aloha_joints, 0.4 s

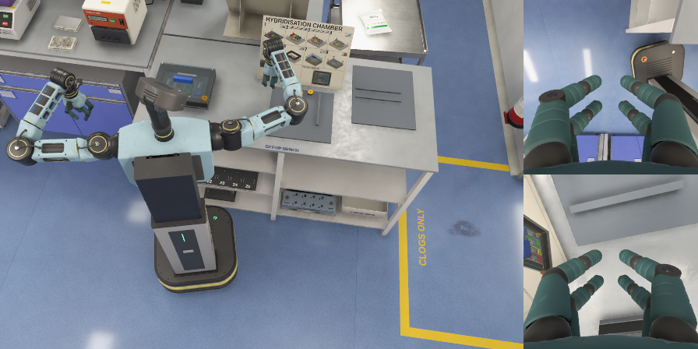R joints 75 74 -66 90 -93 100 39, 467 -446 115, -1 1 -100, -91 42 1, 19, tips 19 -18 131, 19 18 131, -19 17 131, -19 -17 131. L joints 115 95 -98 127 -81 105 -71, 337 370 161, 0 0 -100, -26 -97 0, 21, tips 19 19 131, 19 -19 131, -19 -19 131, -19 18 131. Torso joints 663. Base. Camera -847 -199 1660, 48 -8 -88, -12 -99 3
[2.004, 1.654, -1.703, 2.225, -1.411, 1.827, -1.239, 0.19, 0.019, 0.019, 0.131, 0.019, -0.019, 0.131, -0.019, -0.019, 0.131, -0.019, 0.018, 0.131, 1.317, 1.299, -1.156, 1.565, -1.631, 1.743, 0.686, 0.17, 0.019, -0.018, 0.131, 0.019, 0.018, 0.131, -0.019, 0.017, 0.131, -0.019, -0.017, 0.131, 0.663, 0.000, 0.000, 0.000]

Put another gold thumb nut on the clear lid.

[2.003, 1.654, -1.703, 2.224, -1.411, 1.827, -1.238, 0.19, 0.019, 0.019, 0.131, 0.019, -0.019, 0.132, -0.019, -0.019, 0.131, -0.019, 0.019, 0.131, 1.327, 1.261, -1.147, 1.156, -1.718, 1.717, 0.307, 0.17, 0.018, -0.018, 0.131, 0.019, 0.018, 0.131, -0.019, 0.017, 0.131, -0.019, -0.017, 0.131, 0.663, 0.000, 0.000, 0.000]
